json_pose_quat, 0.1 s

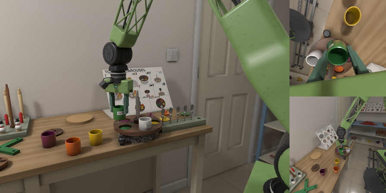R 687 -25 123, 0 0 -100, 97 25 0, 53. Base. Camera 122 526 376, 60 -77 -23, -79 -61 0
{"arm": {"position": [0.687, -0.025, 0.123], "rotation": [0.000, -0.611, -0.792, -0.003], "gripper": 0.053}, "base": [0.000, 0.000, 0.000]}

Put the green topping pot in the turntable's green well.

{"arm": {"position": [0.672, -0.039, 0.106], "rotation": [0.001, -0.612, -0.791, 0.002], "gripper": 0.044}}
